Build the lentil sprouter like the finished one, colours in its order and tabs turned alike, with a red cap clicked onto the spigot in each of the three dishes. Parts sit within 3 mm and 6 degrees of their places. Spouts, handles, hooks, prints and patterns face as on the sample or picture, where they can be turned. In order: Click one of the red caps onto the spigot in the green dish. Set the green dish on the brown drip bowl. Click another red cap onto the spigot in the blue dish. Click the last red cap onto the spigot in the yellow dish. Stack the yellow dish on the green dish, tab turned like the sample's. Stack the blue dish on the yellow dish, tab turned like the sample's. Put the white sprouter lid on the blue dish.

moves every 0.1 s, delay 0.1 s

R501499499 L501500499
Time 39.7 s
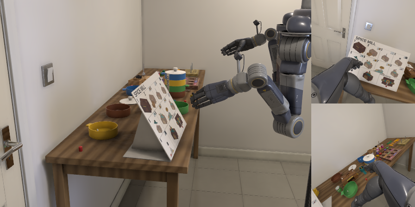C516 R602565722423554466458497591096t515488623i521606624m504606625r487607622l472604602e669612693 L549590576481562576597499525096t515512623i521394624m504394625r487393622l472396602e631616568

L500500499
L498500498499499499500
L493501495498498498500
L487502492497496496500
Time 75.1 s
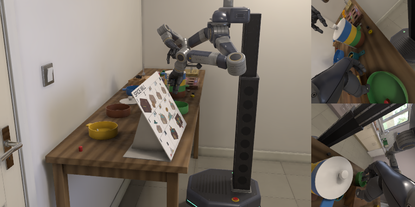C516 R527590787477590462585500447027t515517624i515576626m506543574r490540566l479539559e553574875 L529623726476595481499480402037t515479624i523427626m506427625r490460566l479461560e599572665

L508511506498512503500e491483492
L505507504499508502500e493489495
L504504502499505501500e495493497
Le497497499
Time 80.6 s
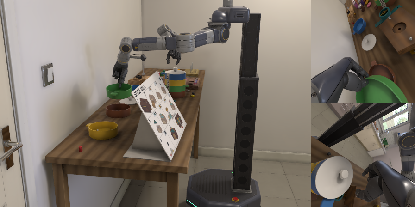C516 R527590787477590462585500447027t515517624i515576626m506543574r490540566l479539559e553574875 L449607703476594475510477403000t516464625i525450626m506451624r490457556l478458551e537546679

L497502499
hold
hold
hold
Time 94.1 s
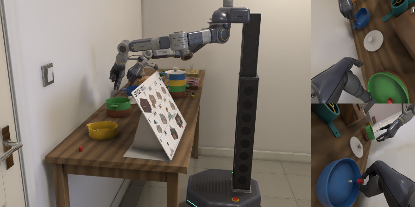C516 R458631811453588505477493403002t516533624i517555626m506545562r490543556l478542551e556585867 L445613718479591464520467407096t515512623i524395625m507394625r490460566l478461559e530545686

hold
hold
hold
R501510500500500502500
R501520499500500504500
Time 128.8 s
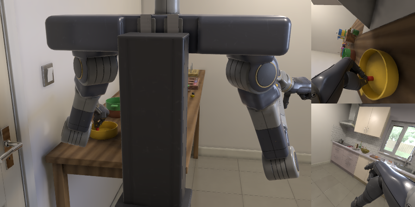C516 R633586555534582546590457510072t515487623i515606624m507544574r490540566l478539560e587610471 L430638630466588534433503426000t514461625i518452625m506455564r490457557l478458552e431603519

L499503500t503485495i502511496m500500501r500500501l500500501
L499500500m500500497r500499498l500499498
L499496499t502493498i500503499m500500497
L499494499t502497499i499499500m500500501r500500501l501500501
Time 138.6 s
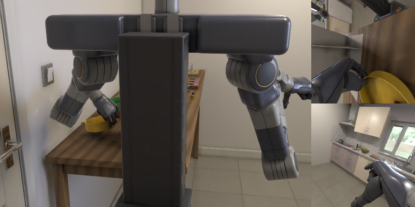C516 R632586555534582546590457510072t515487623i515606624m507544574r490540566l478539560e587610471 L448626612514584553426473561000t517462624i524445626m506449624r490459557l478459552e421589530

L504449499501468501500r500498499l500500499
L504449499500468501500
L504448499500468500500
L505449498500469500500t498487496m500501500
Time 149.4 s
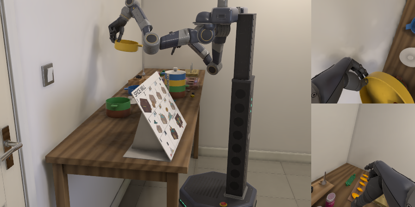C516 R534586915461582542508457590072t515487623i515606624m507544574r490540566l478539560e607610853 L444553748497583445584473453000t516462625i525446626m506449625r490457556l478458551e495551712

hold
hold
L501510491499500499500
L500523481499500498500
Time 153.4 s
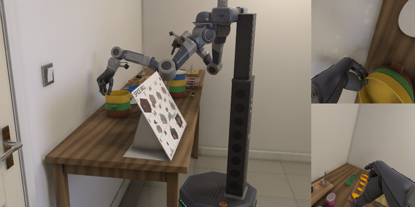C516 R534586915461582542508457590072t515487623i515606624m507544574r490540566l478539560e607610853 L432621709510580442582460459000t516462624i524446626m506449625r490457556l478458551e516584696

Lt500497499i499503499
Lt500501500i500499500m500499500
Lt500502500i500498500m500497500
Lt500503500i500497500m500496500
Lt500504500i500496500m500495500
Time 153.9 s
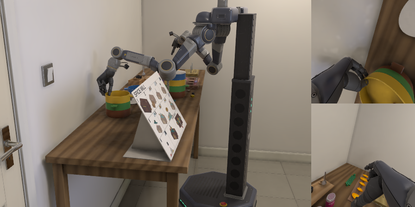C516 R534586915461582542508457590072t515487623i515606624m507544574r490540566l478539560e607610853 L432621709510581442582460459004t516464625i525444626m506447625r490457556l478458551e516584696

Lt499511499i499487499m500487500r500502504l500501504
Lt499514499i499485499m500483500r500501503l500501503
Lt499510499r500502507l501502506
Lt500505500r500501504l501500503
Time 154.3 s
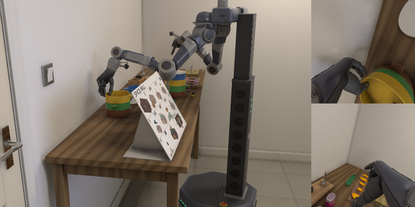C516 R534586915461582542508457590072t515487623i515606624m507544574r490540566l478539560e607610853 L432621709510580442582460459026t515474624i524433625m506434625r490458559l478459553e515584696

Lr500500504l500500503
Lr500500502l500500502
Lr500500502
Lr500500502
Lr500500502l501500501
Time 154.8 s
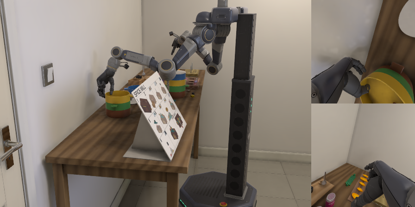C516 R534586915461582542508457590072t515487623i515606624m507544574r490540566l478539560e607610853 L432621709510580442582460459037t515479624i523427625m506428625r490459565l478460558e515584696

Lr500501501
L501497500
L501485500
L504472501500499501500
L514466504501496500500l500501501e496491495
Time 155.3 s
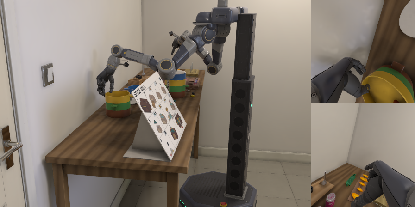C516 R534586915461582542508457590072t515487623i515606624m507544574r490540566l478539560e607610853 L432616709510580441582460459037t515479624i523427625m506428625r490460566l479460559e515583696

L526466507503492499500e499494494
L533466516504488499500e498496499
L536469526505483499500
L534476536506480499500
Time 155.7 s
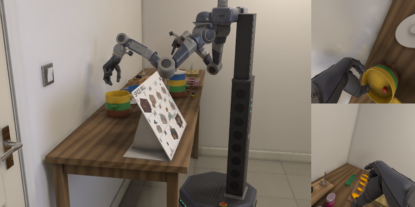C516 R534585915461582542508457590072t515487623i515606624m507544574r490540566l478539560e607610853 L444602714518583448587461469037t515479624i523427625m506428625r490460566l479461560e514581694

L531483544506479499500
L526491550506479499500e485491516
L522498552507479500500e482475502
L518503552507478501500e482474504
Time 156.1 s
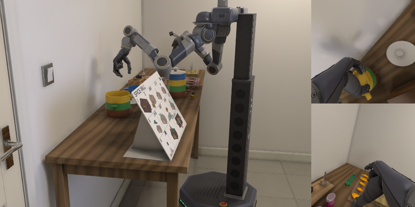C516 R534586915461582542508457590072t515487623i515606624m507544574r490540566l478539560e607610853 L456596735533587464593463494037t515479624i523427625m506428625r490460566l479461560e510580701

L515508552507478501500e483481515
L510513553507478501500e484484520
L507517553507478502500e484482521
L504520552507478503500e485482523
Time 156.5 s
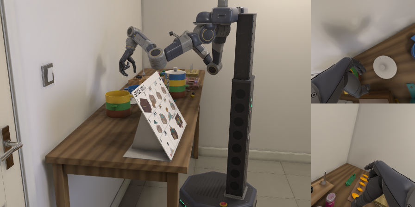C516 R534586915461582542508457590072t515487623i515606624m507544574r490540566l478539560e607610853 L462601759539591485591464521037t515479624i523427625m506428625r490460566l479461560e503571705

L500523550507479504500e489492529
L497526547506479504500e495505536
L495529545506478505500e499511539
L492531541505479505500
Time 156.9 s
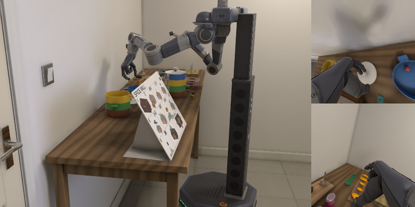C516 R534586915461582542508457590072t515487623i515606624m507544574r490540566l478539560e607610853 L461614784535593508580466549037t515479624i523427625m506428625r490460566l479461560e498569722

L490531537505480505500
L490527529504484505500
L491521520503488504500
L493514512502491503500
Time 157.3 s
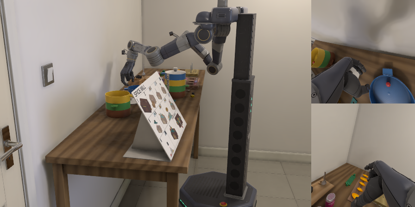C516 R534586915461582542508458590072t515487623i515606624m507544574r490540566l478539560e607610853 L457625797526594520569467565037t515479624i523427625m506428625r490460566l479461560e499572734

L496508506502495502500
L499503502501498501500
hold
hold
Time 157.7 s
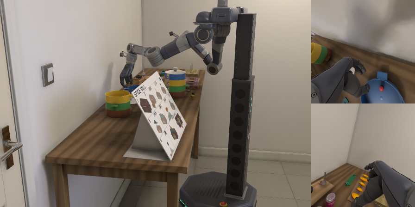C516 R534586915461582542508457590072t515487623i515606624m507544574r490540566l478539560e607610853 L455628800523594523565467569037t515479624i523427625m506428625r490460566l479461560e500573738

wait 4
L500499499
hold
hold
hold
L506499504500504501500
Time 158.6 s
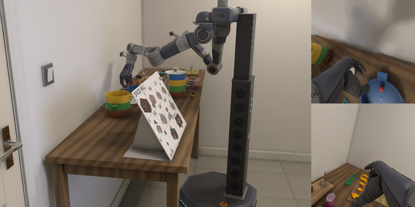C516 R534586915461582542508457590072t515487623i515606624m507544574r490540566l478539560e607610853 L455628800523595523565467569037t515479624i523427625m506428625r490460566l479461560e500573739

L510499509500507501500
L508500507500505500500
hold
hold
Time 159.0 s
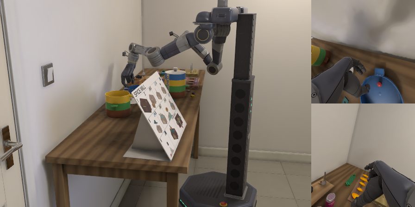C516 R534586915461582542508457590072t515487623i515606624m507544574r490540566l478539560e607610853 L457628803524595522570468564037t515479624i523427625m506428625r490460566l479461560e501573739

hold
hold
L501507499t500496500i500504500m500504500
L502516500
L503520500t500496500i500505500m500504500e502504502
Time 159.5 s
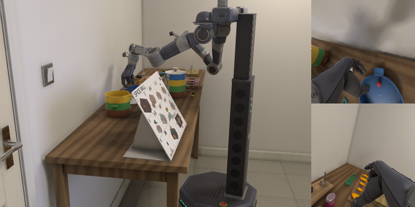C516 R534586915461582542508457590072t515487623i515606624m507544574r490540566l478539560e607610853 L457630803524595522570468564033t515477624i523429625m506430625r490460566l479461560e501574739

L502519499t500497500i500505500m500504500
L500517498t500497500i500504500m500504500
L501514499t500497500i500505500m500504500
L501508499t500496500i500505500m500504500
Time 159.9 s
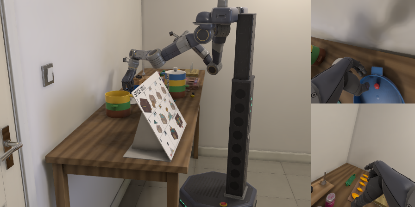C516 R534586915461582542508458590072t515487623i515606624m507544574r490540566l478539560e607610853 L458639803524595522570468564024t515473624i523435625m506435625r490460566l479461560e502576740

L501502499i500505500m500504500
Lt500496500i500505500m500504500
Lt500496500i500505500m500504500
Lt500496500i500505500m500504500
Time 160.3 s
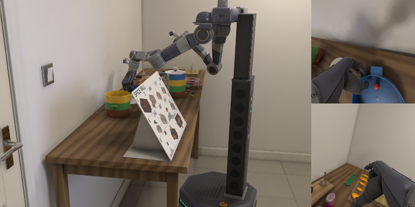C516 R534586915461582542508457590072t515487623i515606624m507544574r490540566l478539560e607610853 L458640803524595522570468564014t515469624i524441625m506440625r490460566l479461560e503577740

Lt500496500i500502500m500504500
Lt500496500i500499500m500505500
Lt499496500m500505500
Lt499496500m500505500
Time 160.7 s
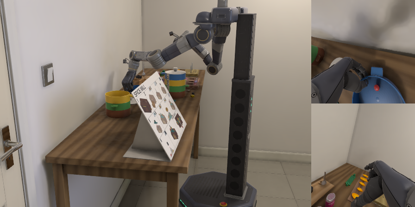C516 R534586915461582542508457590072t515487623i515606624m507544574r490540566l478539560e607610853 L458640803524595522570468564005t516464624i524443626m506445625r490460566l479461560e503577740

Lt500496500m500502500
Lt500498499i500502499m500501499
Lt501493498i499505499m500503498r500500498l500499498
Lt501490496i499506498m500506497r500500497l501500497
Lr500500497l501500497
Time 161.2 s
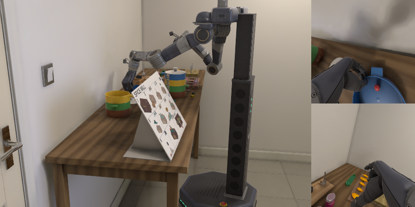C516 R534586915461582542508457590072t515487623i515606624m507544574r490540566l478539560e607610853 L458640803524595522570468564001t515462624i523445625m506446626r490460565l479461559e503577740

Lt501490497i499504499m499507497r500500497l501499497
Lt501490497r500500497l501500497
L501496499r500500497l500500498
L501485499r500500497l500500498
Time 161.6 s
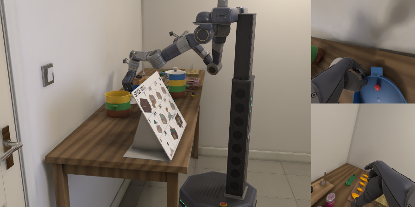C516 R534586915461582542508457590072t515487623i515606624m507544574r490540566l478539560e607610853 L458640803524595522570468564000t515461624i523446625m506447625r490460561l479461555e503577740

L500471498500501500500
L499458490500506500500m500506497r500499498l500499498
L497451479500513500500e490484474
L495454468501518500500e490484465
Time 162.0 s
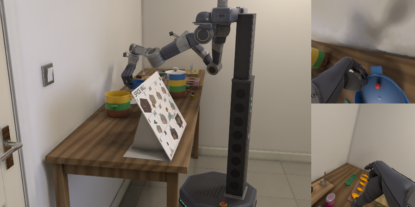C516 R534586915461582542508458590072t515487623i515606624m507544574r490540566l478539560e607610853 L457626801525595520574468559000t516462624i523446625m506447625r491460558l479460553e501574737

L493460460500520499500t500489496r499499499l500499499
L493466454500521499500
L492471451501522499500
L492477449500523500500r500499499l500499499e507492454
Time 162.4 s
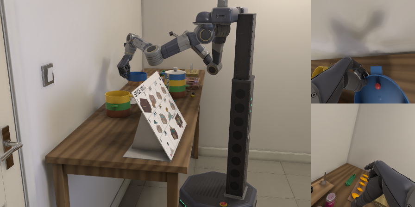C516 R534586915461582542508457590072t515487623i515606624m507544574r490540566l478539560e607610853 L454610782530595511588468534000t516462624i523446625m506447625r490459557l478459552e498568719

L492480448500523500500e510491456
L492484446500522499500e513494460
L492486446500523499500e516495462
L492489446500524499500e517496466
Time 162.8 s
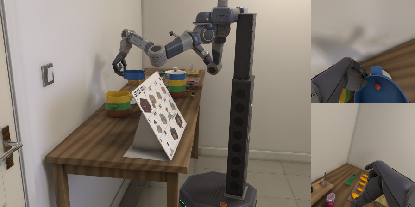C516 R534586915461582542508457590072t515487623i515606624m507544574r490540566l478539560e607610853 L449601755532595499595468497000t516462624i523446625m506447625r490458556l478458551e505565695

L492491445500524500500e517496470
L492494445500524500500e517496474
L492495445500526500500e515495478
L492497445500527500500e513496483
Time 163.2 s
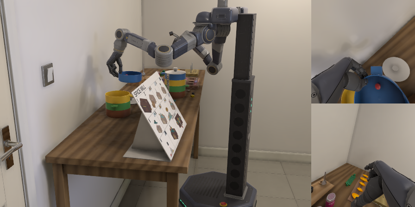C516 R534586915461582542508457590072t515487623i515606624m507544574r490540566l478539560e607610853 L445599734530595489589468467000t516462624i523446625m506447625r490458556l478458551e511564685

L493500446500528500500e510495487
L494502450500529500500e505494492
L495503456499528500500e501493496
L496503466499523500500e498492499
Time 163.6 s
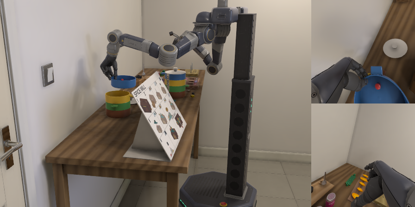C516 R534586915461582542508457590072t515487623i515606624m507544574r490540566l478539560e607610853 L441599710523595478567468433000t516462624i523446625m506447625r490458556l478458551e516562678

L498502476499518500500t499490496i500504498r500499499
L499501485499513500500
L500501491499508500500
L501500497500504500500
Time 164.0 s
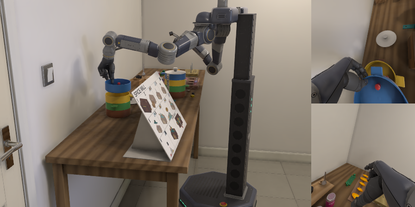C516 R534586915461582542508457590072t515487623i515606624m507544574r490540566l478539560e607610854 L439601700517595473549468419000t515462624i523447624m506447625r490457556l478458551e515559678

hold
hold
L502499500499500500500
hold
hold
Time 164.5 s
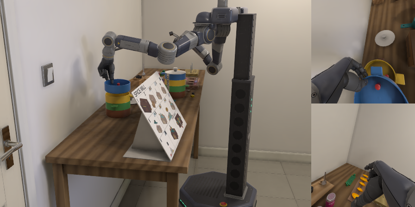C516 R534586915461582542508457590072t515487623i515606624m507544574r490540566l478539560e607610854 L439601699516595472547468418000t515462624i523447624m506447625r490457556l478458551e515559678

hold
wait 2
L502498502
hold
hold
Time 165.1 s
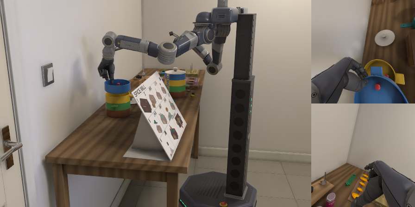C516 R534586915461582542508457590072t515487623i515606624m507544574r490540566l478539560e607610854 L439601699516595472547468418000t515462624i523447624m506447625r490457556l478458551e515559678

hold
L501499515499503499500
L500499530498505498500
L500499534498505498500
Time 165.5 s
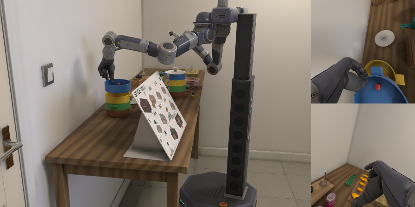C516 R534586915461582542508457590072t515487623i515606624m507544574r490540566l478539560e607610854 L440601702516594472546467417000t515462624i523447624m506447625r490457556l478458551e514559679

L500501530498504499500
L501505522499503500500
L502508513499502500500
L502509506
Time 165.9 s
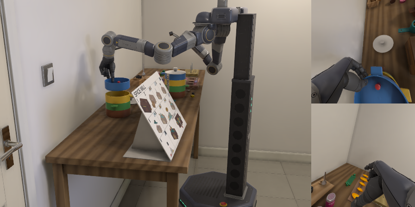C516 R534586915461582542508457590072t515487623i515606624m507544574r490540566l478539560e607610854 L439602715516593468540465415000t515462624i524447624m506447625r490457556l478458551e510560684

L501508503500501500500e499500502
L501507501
L501505500
L502506500
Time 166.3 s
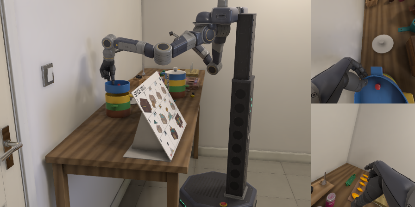C516 R534586915461582542508457590072t515487623i515606624m507544574r490540566l478539560e607610853 L439606716515593468539464415000t515462624i524447624m506447625r490457556l478458551e510561685

L502506500
L501506500
L501506500
hold
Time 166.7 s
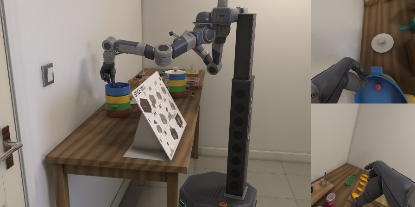C516 R534586915461582542508457590072t515487623i515606624m507544574r490540566l478539560e607610853 L439610716515593468539464415000t515462624i524447624m506447625r490457556l478458551e510563685

hold
hold
L502499501t501492497i499502499m500504498
Lt500497499i500501500m500501499
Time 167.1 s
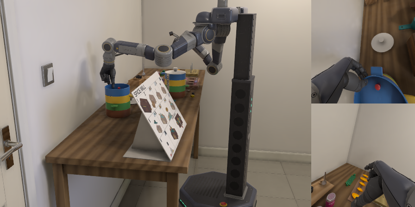C516 R534586915461582542508457590072t515487623i515606624m507544574r490540566l478539560e607610853 L439611716516593468539464415000t515462624i523447624m506447625r490457556l478458551e510564685

Lt500501500i500499500m500499500
L501498500t500502500i500498500m500498500
Lt500503500i500497500m500497500
Lt500504500i500496500m500496500
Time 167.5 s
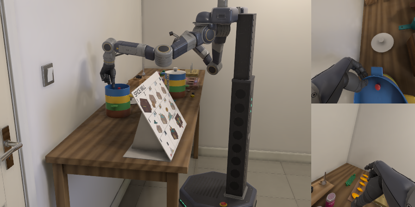C516 R534586915461582542508457590072t515487623i515606624m507544574r490540566l478539560e607610853 L439611716516593468539464415004t515464624i523445625m506446625r490457556l478458551e510564685

Lt500512500i500487500m500486500r500502504l500502503
Lt500519500i500481501m500481500r500501503l500501503
Lt500517500i500481501m500480500r500502507l501502506
Lm500488500r500501504l501501504
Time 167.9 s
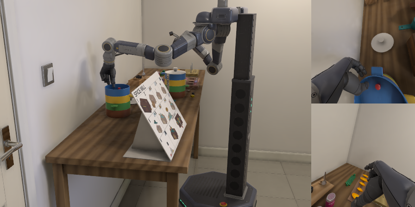C516 R534586915461582542508457590072t515487623i515606624m507544574r490540566l478539560e607610853 L439611716516593468539464415035t515479624i523429625m507429625r490459559l478459553e510564685

Ll500500503
Lr500500502l500500502
Lr500500502
Lr500500502
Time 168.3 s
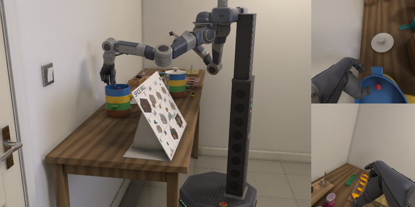C516 R534586915461582542508457590072t515487623i515606624m507544574r490540566l478539560e607610853 L439611716516593468539464415050t515486624i523421626m507421625r490460563l478460558e510564685

Lr500500502l501500501
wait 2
Ll500501501
L502497500
L502484500
L502470503501500501500
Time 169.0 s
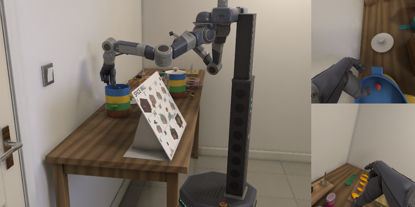C516 R534586915461582542508457590072t515487623i515606624m507544574r490540566l478539560e607610853 L439611716516593468539464415050t515486624i523421626m507421625r490460566l479461560e510563685

L508468514502503504500
L515476526503506508500e508502491
L522495539505508511500e514516491
L526513548506508512500e517529496
